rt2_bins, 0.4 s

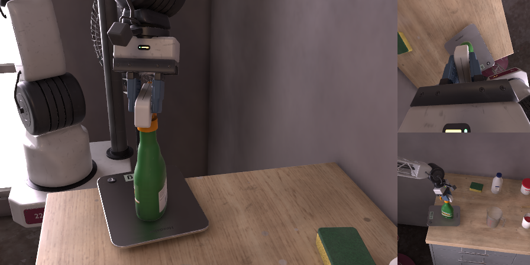R 569 221 224, 39 -12 -91, -29 -96 0, 24. Camera 1200 168 498, -87 19 -46, 21 98 1

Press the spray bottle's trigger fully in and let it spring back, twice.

0 127 128 128 128 128 128 42
